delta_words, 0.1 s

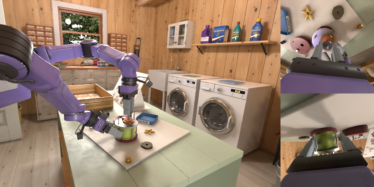R -102 343 681, 70 56 44, -53 0 85, 80. L -43 247 683, 0 100 0, -33 0 -94, 31. Base. Camera 394, 1 23 97, 100 -4 0

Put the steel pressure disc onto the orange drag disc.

R right 0 tipaway 0 close 10 L right 1 down 25 tipaway 0 close 31 B500500500
